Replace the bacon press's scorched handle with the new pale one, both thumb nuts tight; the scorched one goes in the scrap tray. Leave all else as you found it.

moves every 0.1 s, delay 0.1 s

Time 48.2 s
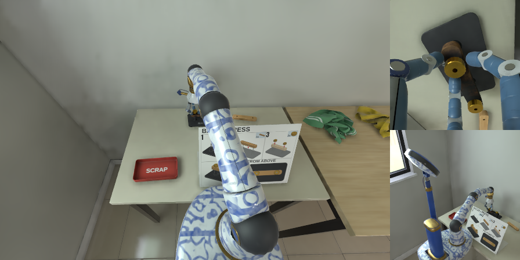C552 R502661416500600500573500568033t500475647i521513646m479512646e515581338 E499552

R500500500500498500500t500504500i496497500m504498500
R500499500500495500500t500502499i497498499m503498499
R500499500500488500500t500505497i493496496m507496496
R500500500501479500500t500507496i492495495m509495495
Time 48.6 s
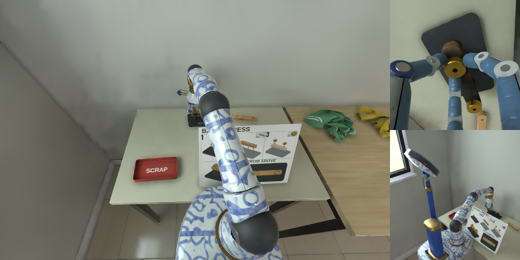C552 R502661416500600500569500573025t500480647i517510646m482510647e515581338 E499552

R500499500501465500500i492495496m510495495
R500499500500453500500m510496496
R500499500500447500500t500507497m511496495
R500498500500446500500t500508497i491494496m512495495
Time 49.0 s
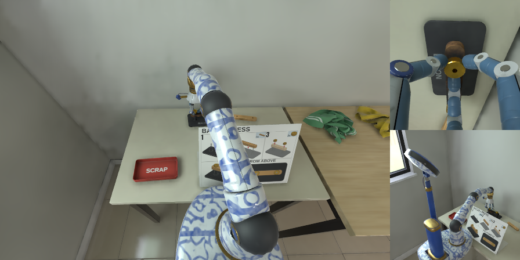C552 R502662415500600500520500598023t500481645i516510645m482509646e518580338 E499552

R500498500501446500500t500509496i490493494m514494493
R500499500501445500500t500510496i489492494
R500498500500445500500
R500498500500446500500
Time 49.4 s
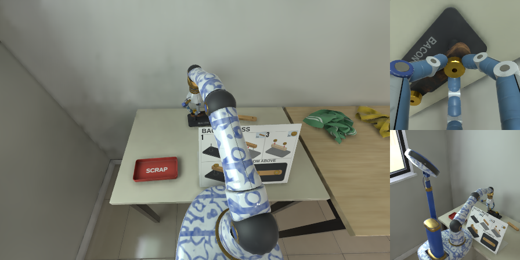C552 R502662415500600500453500588022t500481646i516509645m483509646e520580338 E499552

R500498500500446500500
R500498500501446500500
R500498500501446500500
R500498500500446500500
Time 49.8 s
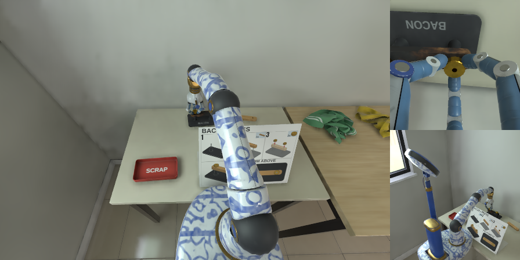C552 R502662415500600500404500528022t500481646i516509646m483509645e523580339 E499552

R500498500500446500500
R500498500501446500500
R500498500501445500500
R500499500500446500500
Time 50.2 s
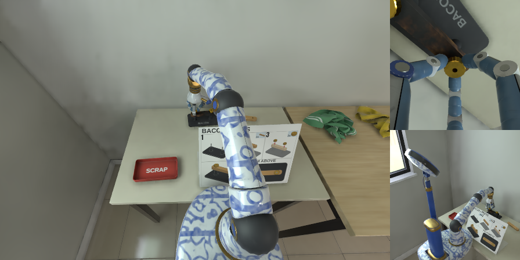C552 R502661415500600500418500443022t500481646i517509646m484509645e527581340 E499552

R500500500500446500500
R500499500500446500500
R500498499501446500500
R500498500501450500500
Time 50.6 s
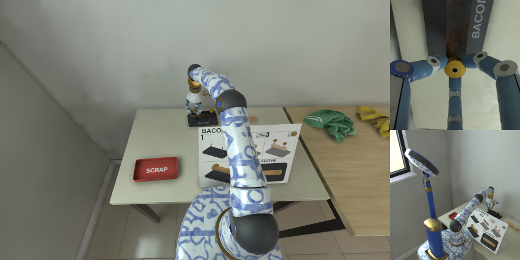C552 R502661415500600500473500404022t500481646i517509646m484510645e529582341 E499552

R500498500500468500500
hold
R501500500500498500500t500508496i490496495m510494495
Rt500506497i492497496m507495496
